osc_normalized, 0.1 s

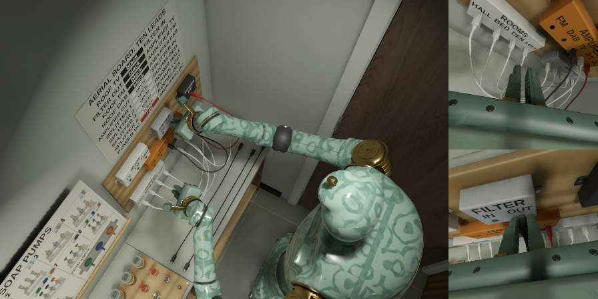R 676 -115 397, 73 1 -68, 2 -100 1, 14. L 577 62 279, 73 -31 -61, 6 -86 50, 8. Base. Camera 191 357 1593, 22 -36 -91, -87 -49 -2

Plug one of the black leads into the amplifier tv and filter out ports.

[0.009, 0.000, -0.001, 0.000, 0.000, 0.000, 1.00, 0.000, 0.000, 0.000, 0.000, 0.000, 0.000, 0.83, 0.000, 0.000, 0.000]
